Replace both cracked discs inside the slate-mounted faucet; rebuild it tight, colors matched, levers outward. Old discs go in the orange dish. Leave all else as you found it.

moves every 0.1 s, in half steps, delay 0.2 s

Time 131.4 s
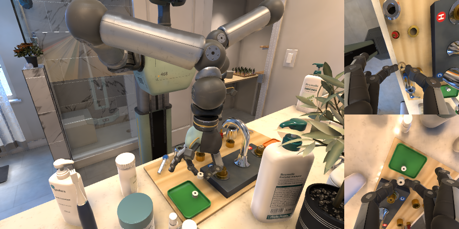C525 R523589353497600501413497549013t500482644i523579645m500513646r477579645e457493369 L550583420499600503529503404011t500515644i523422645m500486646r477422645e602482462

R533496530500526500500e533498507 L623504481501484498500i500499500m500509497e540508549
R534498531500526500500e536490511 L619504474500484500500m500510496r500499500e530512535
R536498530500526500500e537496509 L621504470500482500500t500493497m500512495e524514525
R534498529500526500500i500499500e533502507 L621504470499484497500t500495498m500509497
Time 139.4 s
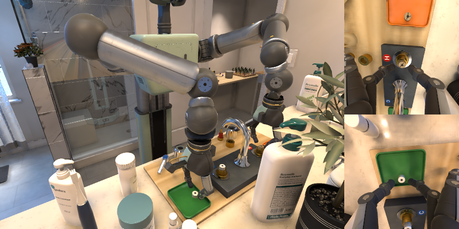C525 R518606351498600503447496584029t500476645i523601631m500522647r477601631e455502366 L585594393499600503554503416027t500523645i523399631m500478647r477399630e606497458

hold
hold
R499500502
hold
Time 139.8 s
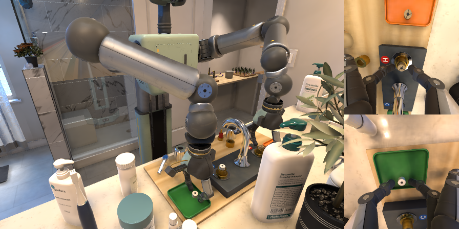C525 R518608351498600503446497584028t500476645i523601631m500522647r477601631e455502366 L585595393498600503554503416027t500523645i523399631m500478647r477399630e607497458

hold
hold
L501498503
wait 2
Rt500500501
R499500502t500501501i500502498m500498500r500502498 Lt500499500i500498498m500502500r500499499
R499504502t500504500m500495500 Lt500495500m500505500
R499508502t500505500m500495500
Rt500505500m500495500 Lt500495500i500498498m500505500
Rt500505500m500495500 Lt500495500m500501500
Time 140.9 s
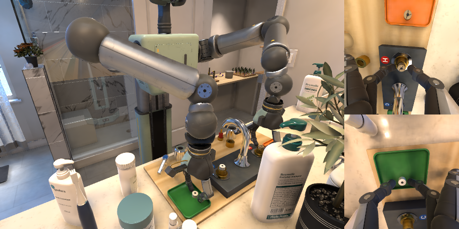C525 R519608351499600502447497584022t500479645i523600632m500518647r477600631e455503366 L585595393498600503554503416021t500520645i523399631m500481647r477399631e607497458

Rt500505500m500496500 Lt500499500m500502499
Rt500502500m500499500 Lt500496498i500499499m500509496r500499499
Rt500507497i500501499m500488495r500501499 Li500500499m500510497r500501500
Rt500513495i500498501m500478490r500498502 Lt500495499i500501500r500501501
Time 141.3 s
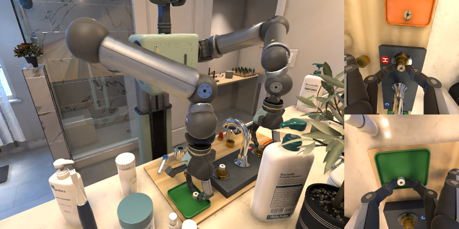C525 R519608350499600502447497584015t500482645i523600632m500515647r477600631e455503366 L585595393498600503554503416016t500517645i523400632m500483646r477400631e607497458

Rt500516493i500495504m500474487r500494504 Lt500495499m500509498
Ri500494504m500476488r500493505 Lt500495498i500499499m500510497r500499499
Ri500496503r500494505 Lt500494498m500512496r500501500
Ri500498502r500493504 Lt500493497i500498498m500513495r500501501
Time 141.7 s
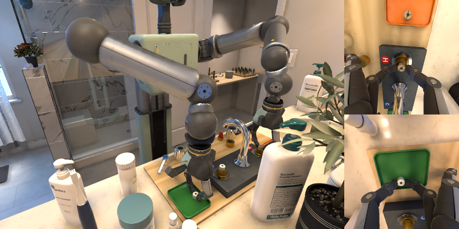C525 R519608351499600502446497584012t500483644i523592638m500513646r477594636e455503366 L585595393498600503554503416014t500516644i523405636m500485646r477401633e607497458

R498498503r500493504 L501496503t500492497i500498499m500514494r500504503
R498464503i500499500r500493504 L508474505m500516494r500506504
R500424504r500493504 L520450513t500491497i500499499m500517493r500504503
R501402513i500497502r500493504 L545456533t500490496m500517493r500504503
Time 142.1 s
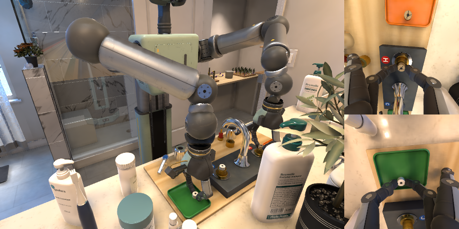C525 R518606351498600503446496584012t500483644i523589640m500513646r477587641e454501367 L586593393498600503554503416013t500516644i523405636m500485646r477406636e607496459

R502412527500496500500i500495503r500494503e498452515 L572482551t500489496i500503502m500518493r500505503
R509440556500492500500 L593500559t500488495i500504503m500519492r500504502
R517468585500490500500i500498501r500497501 L601510562t500487495i500505503m500520491r500503502e537502557
R520486606502488501500i500498501 L584526551t500486494i500505503m500522490r500505503
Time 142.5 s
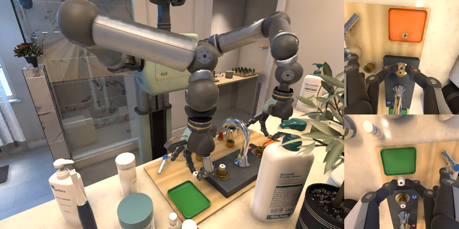C525 R519588357499600503444497583012t500483644i523584643m500513646r477579644e451491369 L600588403498600502554503416012t500516644i523407637m500486646r477411640e615493470

R520492617502484501500 L556540536
R521496623500484500500 L528552520t500485494i500506503m500524489r500505502
R521496623500484500500e547488511 L507552507t500484493i500507504m500524488r500504502
R523494624502484501500e559486516 L499534502i500507504r500505502
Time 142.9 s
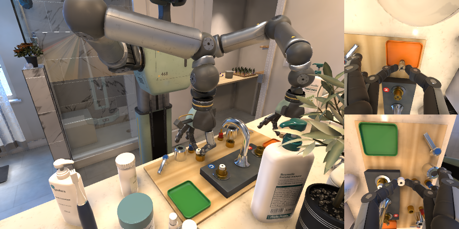C525 R524586381498600502436497576012t500483644i523583643m500513646r477577645e456489371 L614596411498600503554503416012t500516644i523413640m500486646r477416642e620497478

R527494622502484501500e568488520 L497510501t500485494i500506503m500523489r500504502
R540494620502484501500
R553496610501484498500 L496498502
R571498600501486498500
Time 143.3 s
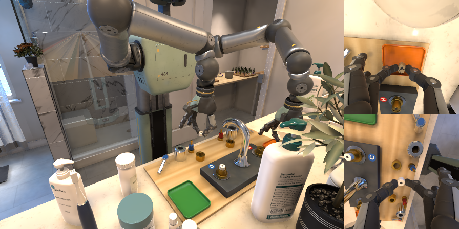C525 R531584407497600502427497568012t500483644i523583643m500513646r477577645e471486376 L614601411498600503554503416012t500516644i523420644m500486646r477421644e621499477

R584498587502486501500 Li500501501m500522489r500501501
R593498559502488501500e593500559
R597498526501490498500 Lt500486494
R595498482499492497500 Lr500501500
